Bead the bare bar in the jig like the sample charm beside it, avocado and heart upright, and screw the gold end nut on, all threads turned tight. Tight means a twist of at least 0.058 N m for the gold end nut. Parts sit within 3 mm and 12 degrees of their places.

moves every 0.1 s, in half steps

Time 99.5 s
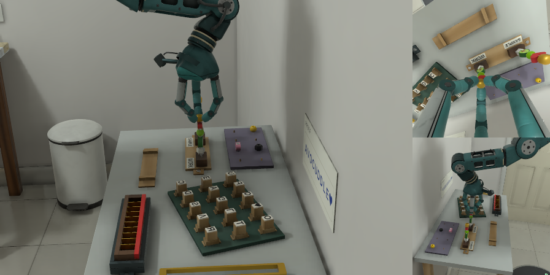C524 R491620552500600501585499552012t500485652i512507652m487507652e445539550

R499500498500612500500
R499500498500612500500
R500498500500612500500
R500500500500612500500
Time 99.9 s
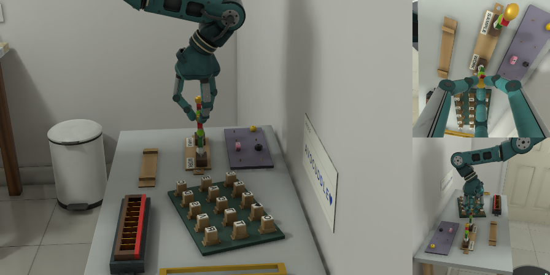C524 R491620552501600499597499475012t500485652i512507652m487507652e446538543

R499500498502612499500
R498500499502612499500
R498500499502612499500
R498500501500612500500
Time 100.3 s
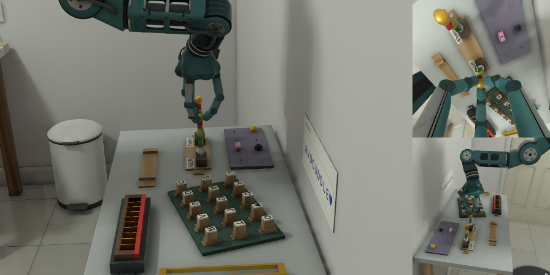C524 R491620552500600500550499413012t500485652i512507652m487507652e435550537

R498500501500614500500
R498500501500614500500
R498500501500606500500
R498500501500568500500
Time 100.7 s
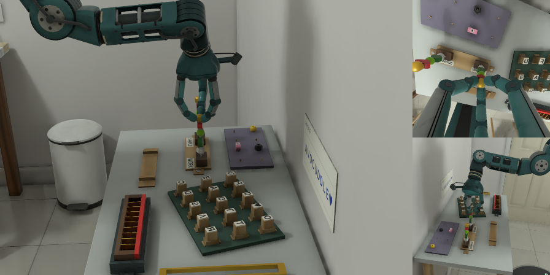C524 R491620552500600499473499404012t500485652i512507652m488507652e421559537

hold
hold
hold
R498500501500506500500i486491491m514491492
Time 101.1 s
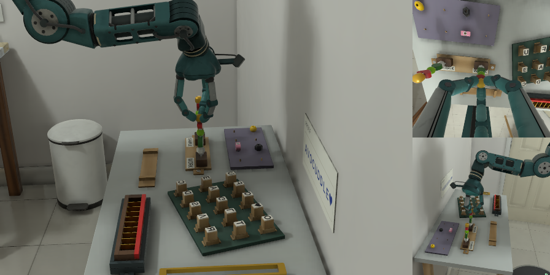C524 R491620552500600500463499407012t500485652i512507652m488507652e418560537

R498500501500514500500
R498500501500522500500
R500500500500526500500
R500500500500530500500
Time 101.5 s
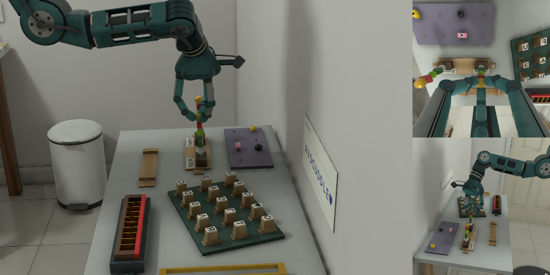C524 R491620552500600500451500413012t500485652i512507652m487507652e416561537

R500500500499528498500
R498500501499518498500
R498500501500508500500
hold
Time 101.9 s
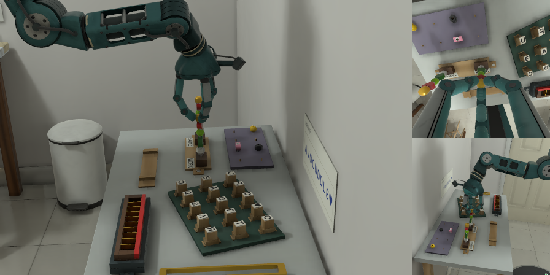C524 R491620552500600500440500420012t500485652i512507652m487507652e414562538

hold
R499500498500506500500t500512494m514490492
R499500498500516500500m514490492
R500500500500534500500i487492492m514490491
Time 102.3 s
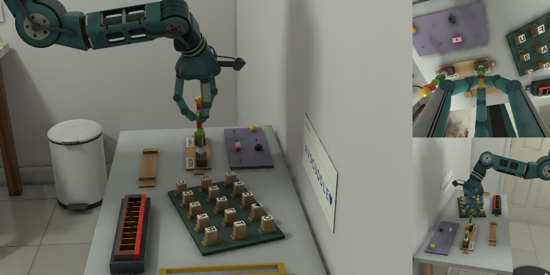C524 R491620552500600500436500423012t500485652i512507651m487508652e413562538

R498500501500546500500i487492492m515490491
R498500501500542500500m514490491
R500500500499528498500i487492492m514490492
R500502500500514500500i487492492m514490492
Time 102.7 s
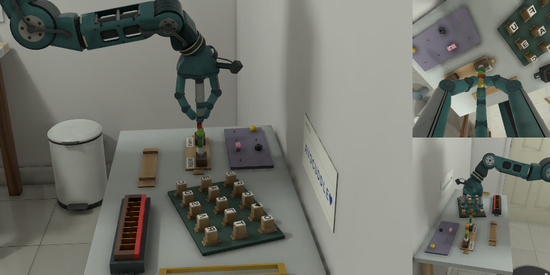C524 R491620552500600500418500443011t500485652i512507651m488507652e410564539

R500502500i487492492m514490492
Ri487492492m513490491
Ri487492492m513490491
Ri487492492m513490491
R500502500500506500500i487492492m513490492
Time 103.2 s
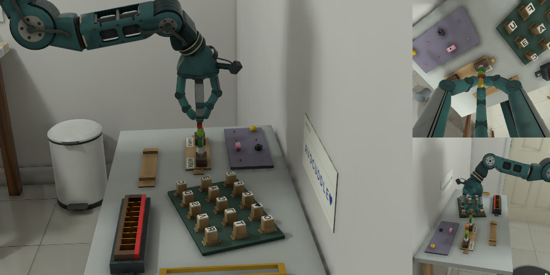C524 R491620552500600500417500444011t500485652i512507651m488507652e410564539

R500502500500512500500i487491492m513490492
R500502500498520501500i487491492m513490492
R500502500498528501500m513490492
R500502500500530500500m513490492
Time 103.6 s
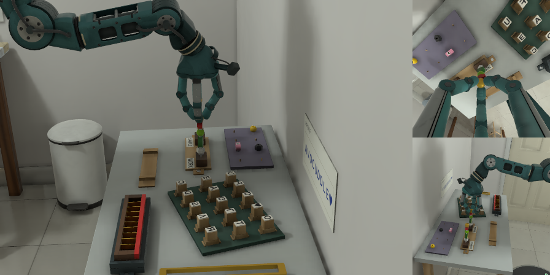C524 R491620552500600500409500458011t500485652i512507651m488507652e409564539

R500502500500528500500i487491492m513490492
R500502500500520500500i487491492m513490492
Ri487491492m513490492
Ri487491492m513490492
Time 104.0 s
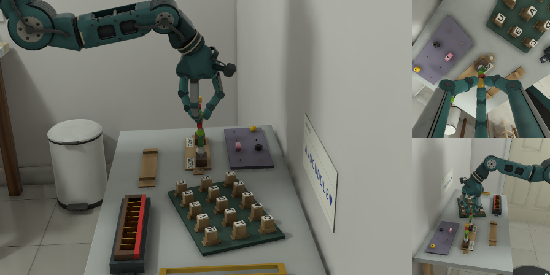C524 R491620552500600500405500468012t500485652i512507651m488507652e409564540

Rt500512493i487491492m513490492
R500502500500500500500t500509495i490493494m510492494
R500502500500498500500t500503498i497498498m503497498
R500502500500496500500t500499500i501500500m499500500
R500502500500488500500t500499500m499501500
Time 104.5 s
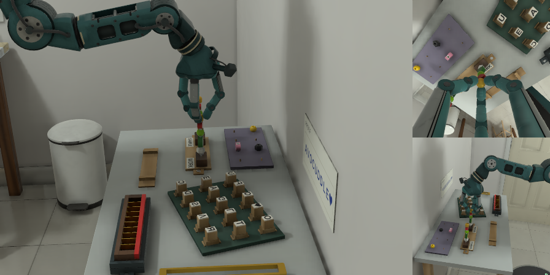C524 R491620552500600500406500465015t500484652i513508652m487508652e409564540

R499502498500472500500t500498500i501501500m498501500
R499502498500442500500t500498500i502501500m498501500
R502500499500416500500t500497500i503502500m497502500
R504498499500402500500i502501500m498501500
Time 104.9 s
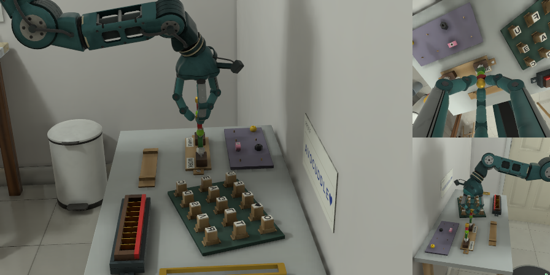C524 R491621552500600499431499427020t500481652i516509652m484509652e412563538

R502498499500398500500i502501500m498501500
R502498499502398499500t500499500i502501500m498501500
R502500499502398499500i502501501
R502500499500396500500t500499501
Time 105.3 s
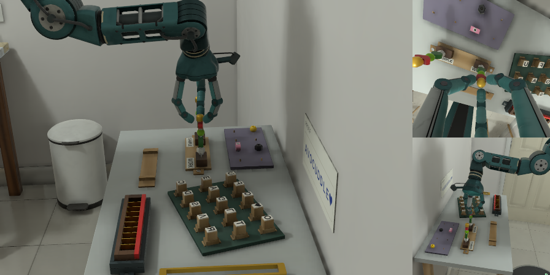C524 R491621552501600500498500400024t500480652i518510652m482510652e423558536

R502500499500398500500
R502498501500398500500
R501500502501398502500
R501498502501398502500
